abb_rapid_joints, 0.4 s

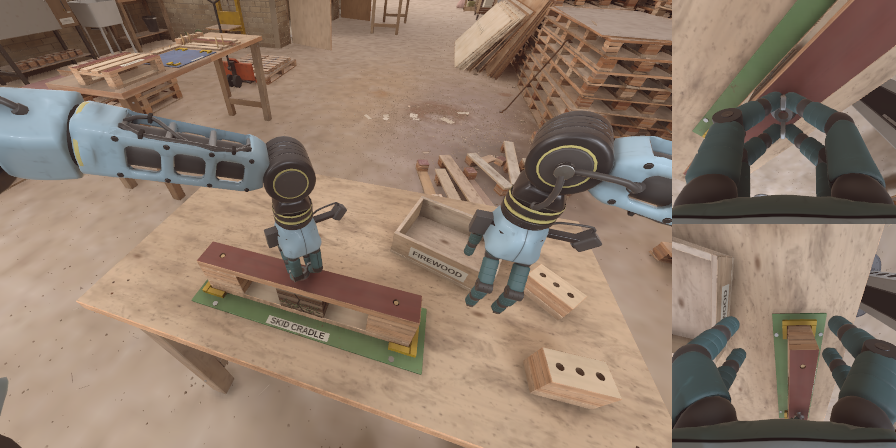R joints 109 56 -98 119 -77 92 72, 408 -194 201, 0 1 -100, -98 18 0, 84, tips 19 -50 131, 19 50 131, -19 50 131, -19 -50 131. L joints 122 33 -122 112 111 -69 102, 424 113 145, 0 1 -100, -82 -57 0, 0, tips 19 7 131, 19 -8 132, -19 -8 130, -19 7 130. Torso joints 711. Base. Camera 134 10 564, 70 9 -71, 13 -99 0
T_ROB_R: MoveAbsJ [109.5,56.5,-97.9,118.6,-76.7,91.9,72.0], vmax, fine, tool0;
T_ROB_R: g_MoveTo 84.1;
T_ROB_R: Set_thumb [18.6,-50.3,131.4];
T_ROB_R: Set_index [18.6,50.0,131.0];
T_ROB_R: Set_middle [-18.6,50.0,131.0];
T_ROB_R: Set_ring [-18.6,-50.0,131.0];
T_ROB_L: MoveAbsJ [121.9,33.3,-122.2,111.6,110.7,-69.5,101.7], vmax, fine, tool0;
T_ROB_L: g_MoveTo 0.0;
T_ROB_L: Set_thumb [18.6,6.6,130.6];
T_ROB_L: Set_index [18.6,-7.8,131.9];
T_ROB_L: Set_middle [-18.6,-8.1,130.4];
T_ROB_L: Set_ring [-18.6,6.5,130.4];
Set_torso [711.2];
Set_base [0.0,0.0,0.0];

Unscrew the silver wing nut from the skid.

T_ROB_R: MoveAbsJ [109.5,56.4,-97.9,118.4,-76.7,91.9,71.9], vmax, fine, tool0;
T_ROB_R: g_MoveTo 84.0;
T_ROB_R: Set_thumb [18.6,-50.3,131.5];
T_ROB_R: Set_index [18.6,50.1,131.5];
T_ROB_R: Set_middle [-18.6,50.1,131.5];
T_ROB_R: Set_ring [-18.6,-50.0,131.5];
T_ROB_L: MoveAbsJ [120.6,33.1,-119.1,103.8,112.4,-74.5,85.9], vmax, fine, tool0;
T_ROB_L: Set_thumb [18.6,-15.3,117.7];
T_ROB_L: Set_index [18.6,25.5,108.4];
T_ROB_L: Set_middle [-18.6,22.5,109.0];
T_ROB_L: Set_ring [-18.6,-23.2,110.0];
Set_base [0.0,0.1,0.0];
